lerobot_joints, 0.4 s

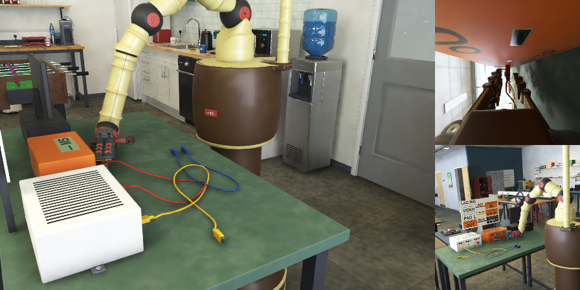R joints 21 61 53 46 109 81 -73, 743 10 47, 66 75 -4, -1 -4 -100, 27. Torso joints 406. Base. Camera 1374 848 457, -77 -54 -33, -57 82 1
{"j1.pos": 20.6, "j2.pos": 61.1, "j3.pos": 52.9, "j4.pos": 46.2, "j5.pos": 108.8, "j6.pos": 81.4, "j7.pos": -72.9, "grip.pos": 21, "t1.pos": 406.4, "forward.pos": 0.0, "left.pos": 0.0, "turn_left.pos": 0.0}

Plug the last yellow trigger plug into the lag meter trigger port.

{"j1.pos": 23.2, "j2.pos": 59.2, "j3.pos": 53.8, "j4.pos": 47.8, "j5.pos": 106.6, "j6.pos": 82.2, "j7.pos": -72.7, "grip.pos": 21, "t1.pos": 406.4, "forward.pos": 0.1, "left.pos": 0.0, "turn_left.pos": 0.0}
